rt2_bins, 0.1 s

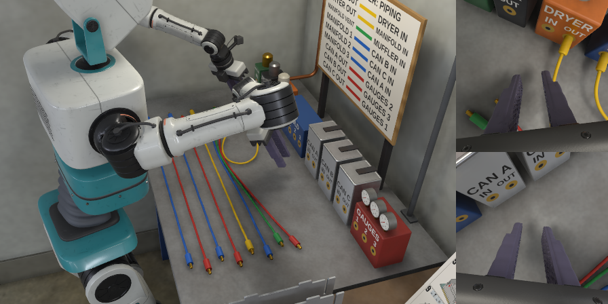R 530 -145 934, 40 -18 -90, -78 -58 -23, 29. L 617 208 933, 44 -2 -90, 28 -95 16, 29. Base. Camera -178 -1025 1815, 40 68 -61, 86 -51 0

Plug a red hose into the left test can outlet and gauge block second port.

0 119 111 126 124 131 115 197 124 131 127 132 128 139 197 128 128 128
